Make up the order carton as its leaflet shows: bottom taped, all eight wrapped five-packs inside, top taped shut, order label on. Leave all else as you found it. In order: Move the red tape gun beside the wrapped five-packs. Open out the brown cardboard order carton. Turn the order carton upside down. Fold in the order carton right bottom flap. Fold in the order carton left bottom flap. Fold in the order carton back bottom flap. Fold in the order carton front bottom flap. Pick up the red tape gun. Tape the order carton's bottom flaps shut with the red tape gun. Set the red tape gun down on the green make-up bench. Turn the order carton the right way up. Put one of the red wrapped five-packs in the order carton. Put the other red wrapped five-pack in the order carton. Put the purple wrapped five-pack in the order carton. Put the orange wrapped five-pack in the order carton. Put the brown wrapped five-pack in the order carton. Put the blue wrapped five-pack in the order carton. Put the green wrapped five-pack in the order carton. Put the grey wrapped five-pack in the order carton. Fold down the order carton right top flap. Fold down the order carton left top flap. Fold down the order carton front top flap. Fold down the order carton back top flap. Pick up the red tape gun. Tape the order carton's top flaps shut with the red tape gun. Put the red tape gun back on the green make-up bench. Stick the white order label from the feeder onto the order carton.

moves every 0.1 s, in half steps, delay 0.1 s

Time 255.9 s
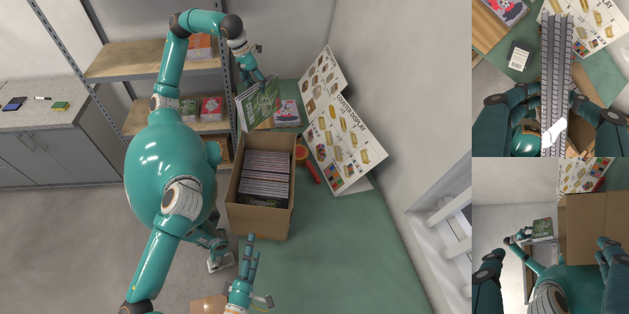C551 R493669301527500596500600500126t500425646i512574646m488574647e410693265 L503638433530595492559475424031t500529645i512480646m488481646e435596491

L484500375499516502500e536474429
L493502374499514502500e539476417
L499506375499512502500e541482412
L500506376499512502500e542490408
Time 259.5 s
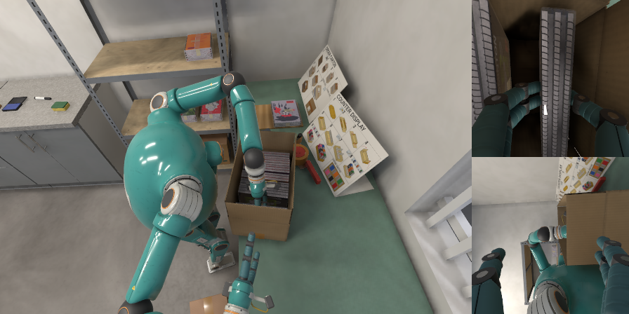C551 R493669301527500596500600500126t500425646i512574646m488574647e410693265 L504716353508593464480467408031t500529645i512481646m488481646e483632440

hold
hold
L498502501t500479493i500515495m500521491
L498506499t500491498i500506498m500509497
L498504499t500501500i500499500m500499500
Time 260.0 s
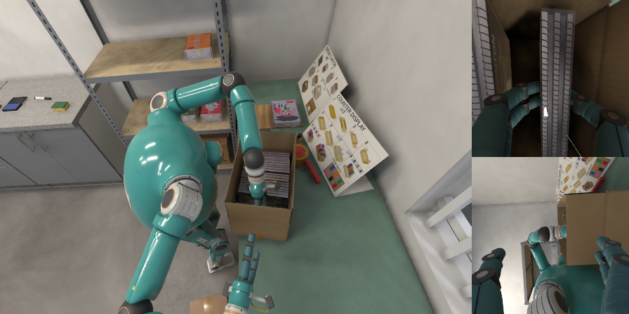C551 R493670301527500596500600500126t500425646i512574646m488574647e410693265 L504717353508593465480467408032t500529645i512481646m488481646e483632440

L499500498493500502500t500502500i500498500m500498500
L499496496489500501500t500502500i500497500m500496500
L499492496489500501500t500503500i500496500m500496500
L497488495491502502500t500504500i500491500m500489500
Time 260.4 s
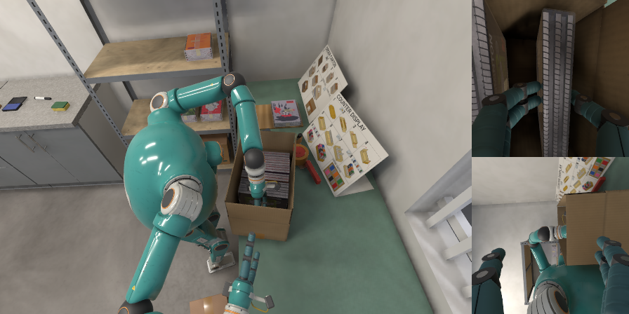C551 R493670301527500596500600500126t500425646i512574646m488574647e410693265 L503716352507592461480463409038t500533646i512478646m488478646e483633442

L497482495491502502500i500491500m500489500
L499480496t500501500m500493500
L501480498
hold
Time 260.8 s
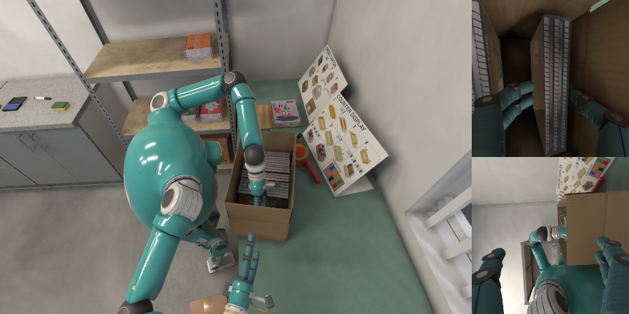C551 R493669301527500596500600500126t500425646i512574646m488574647e410693265 L503713351506590457480459411050t500536646i512470646m488469647e483633444

L500496500t500499500
Lt500497500
hold
Lt500496500i500504500m500504500
L499500496494496500500t500489500i500510500m500505500
L496500491485494502500i500505500
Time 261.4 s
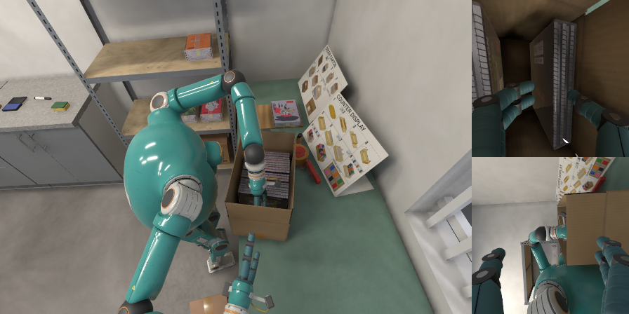C551 R493669301527500596500600500126t500425646i512574646m488574647e410693265 L503712351506590457480459411045t500532646i512470646m488470647e483632444

L496500491481494501500t500494500i500505500m500505500
L496500491481496501500t500496500i500503500m500505500
L498500493489498501500m500505500
Lt500493498i500504499m500503499
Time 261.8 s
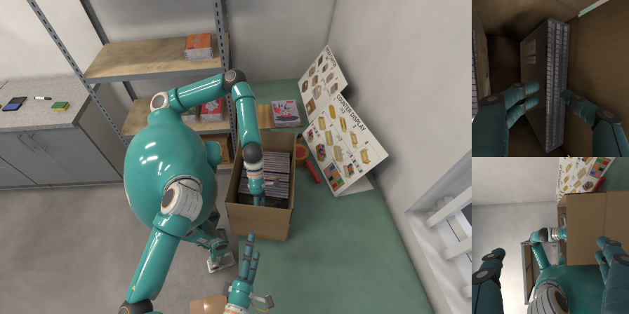C551 R493669301527500596500600500126t500425646i512574646m488574647e410693265 L502712349507584446484447416030t500524646i512477646m488476646e484634447

Lt500499500i500501500m500502500
Lt500501500
L499496502t500507501i500495501m500496501
L499482512t500514500i500487500m500487500
L497462526500498500500t500521500i500479500m500479500e487466524
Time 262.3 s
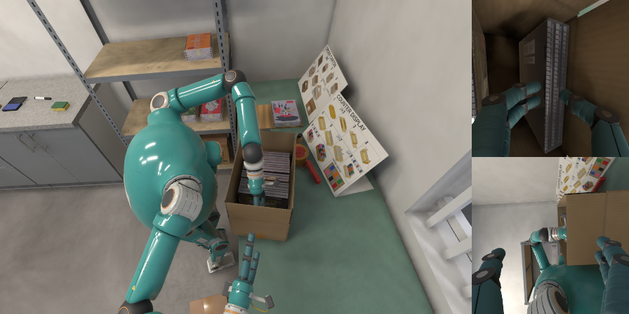C551 R493669301527500596500600500126t500425646i512574646m488574647e410693265 L502711349507584446484447417028t500523645i512478646m488478646e484634448

L501430544504490499500t500526500i500474500m500474500e476440537
L507404558509482498500t500526500i500472500m500472500e463426546
L513394566513476497500t500527500i500473500m500473500e453420543
L517394569515472498500t500528498i500476499m500476499e445418535
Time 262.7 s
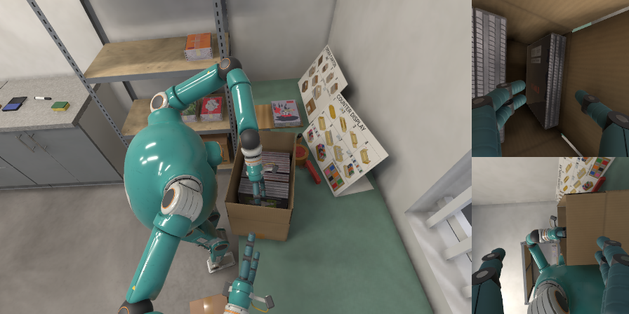C551 R493669301527500596500600500126t500425646i512574646m488574647e410693265 L503697358512585449490450414080t500549646i512452647m488452647e479623455

L518408579516468500500t500527495i500475494m500474494e446432537
L521418593517466498500t500524490i500471487m500471487
L523440608517466498500t500527481i500469482m500468482
L524460618519468499500t500521484
